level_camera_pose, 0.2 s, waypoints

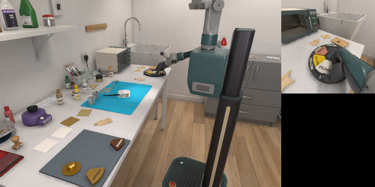R 145 516 1623, -58 82 -3, -7 -1 100, 32, tips 16 15 125, 16 80 125, 6 45 62, -10 43 56, -22 42 51. Base. Camera 554, 0 41 91, 100 -1 0
R536629656442582497493499600032t500500500i500500500m500500500r500500500l500500500 B500500500

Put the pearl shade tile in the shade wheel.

R536629656442582497493499600034t499498500i500501500r500499500
